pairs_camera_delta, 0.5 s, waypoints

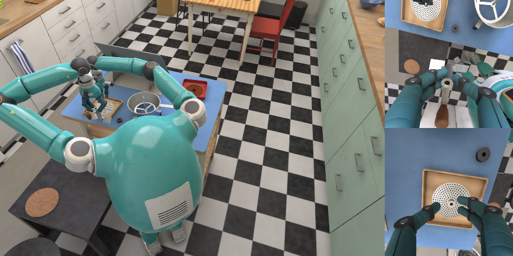R -495 -169 1374, -3 65 76, -12 75 -65, 31, tips 0 -25 145, 12 24 146, -12 24 147. L -443 -87 1128, -2 66 75, 99 11 -6, 8, tips 0 13 144, 12 -10 145, -12 -13 146. Base. Camera 1031, 3 -65 -76

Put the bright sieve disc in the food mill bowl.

R: position x=-22 y=+6 z=+5 rotation rx=+0.7 ry=-0.3 rz=+0.3 grip=+1 thumb thumb_x=+0 thumb_y=+0 thumb_z=+0 index index_x=+0 index_y=+0 index_z=+0 middle middle_x=+0 middle_y=+0 middle_z=+0 | L: position x=+0 y=+0 z=+0 grip=-8 thumb thumb_x=+0 thumb_y=-17 thumb_z=-8 index index_x=+0 index_y=+9 index_z=-4 middle middle_x=+0 middle_y=+19 middle_z=-9 | base forward=+0 left=+0 turn_left=+0.0
